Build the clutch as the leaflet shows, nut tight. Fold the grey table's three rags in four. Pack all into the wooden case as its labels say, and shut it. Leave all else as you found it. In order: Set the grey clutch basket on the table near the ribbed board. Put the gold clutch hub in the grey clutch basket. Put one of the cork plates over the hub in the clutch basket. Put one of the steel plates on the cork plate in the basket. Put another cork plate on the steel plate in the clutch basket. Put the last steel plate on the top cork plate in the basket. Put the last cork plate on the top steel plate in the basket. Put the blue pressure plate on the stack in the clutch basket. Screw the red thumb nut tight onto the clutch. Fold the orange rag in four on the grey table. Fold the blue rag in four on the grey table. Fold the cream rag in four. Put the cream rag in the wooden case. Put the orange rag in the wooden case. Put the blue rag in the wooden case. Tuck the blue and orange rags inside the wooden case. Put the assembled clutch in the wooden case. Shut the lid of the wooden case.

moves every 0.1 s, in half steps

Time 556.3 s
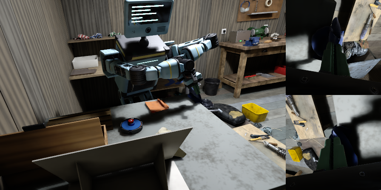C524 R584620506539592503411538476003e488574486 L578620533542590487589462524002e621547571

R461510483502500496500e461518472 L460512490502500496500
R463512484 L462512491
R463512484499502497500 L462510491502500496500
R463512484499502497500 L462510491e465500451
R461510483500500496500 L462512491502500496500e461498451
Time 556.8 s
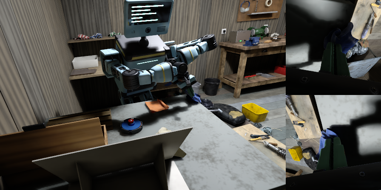C524 R573623503541591504412541476003e478577479 L567622529545589488588459524002e612547557

R463510484 L462512491
R463512484502502496500 L462512491502500496500
R464510483 L462510491
R463510484500500496500 L462512491502500496500
R463514484 L461516492502500496500
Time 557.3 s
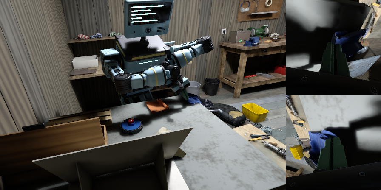C524 R563626500544589505413544476003e467581474 L557625526547587488587456523002e602548546

R463520484500502496500 L462520491502500496500
R466522484500502496500 L464522492502500496500
R466524484500500496500 L465524492502500496500
R467524485501500494500 L465524492503500495500
R465524485 L464524492
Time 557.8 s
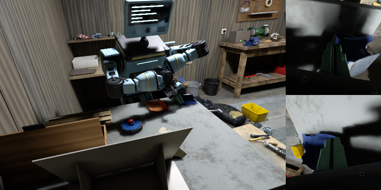C524 R555631497547588506415547477003e455585471 L549630523550586489585453523002e591552537

R465522485500502496500 L464524492502500496500
R466522484501502494500 L464524492502500496500
R474518488 L472518496502500496500
R489508492499500497500 L487508500
hold
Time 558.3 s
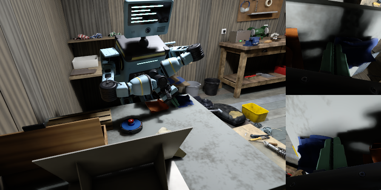C524 R547635495550586507417550477003e446589470 L542635521553584490584450522002e582557531

hold
hold
R512480500e514480499 L510482508
R524458506498502504500 L524460511499498502500
R532446508 L532448513
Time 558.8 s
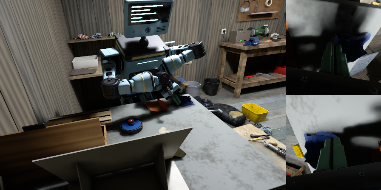C524 R551630496549587506416549477003e449585470 L545629522552585489584451523002e586553533

R534448509496500503500 L531448515501500503500
R532446508496500503500 L530448512501500503500e540458535
R531448510 L532450513501498503500
R537454511 L537456516
R541464513 L541464516500500500500
